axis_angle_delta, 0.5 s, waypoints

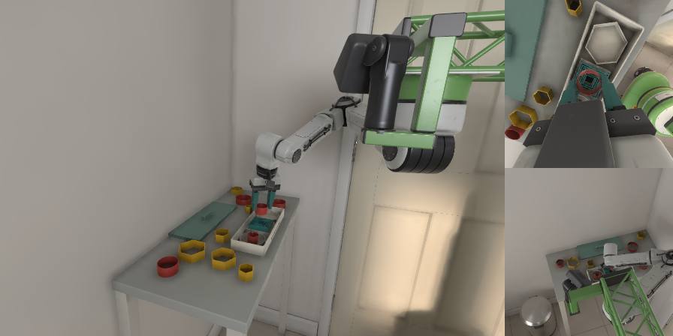R 720 -137 94, 12 -17 -98, -83 -56 0, 46. Camera 509 640 434, 30 -92 -25, -95 -32 4

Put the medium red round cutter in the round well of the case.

position: -0.4 9.8 -1.0; rotation: 0.08 -0.02 -1.00 3.8; gripper: 4.3
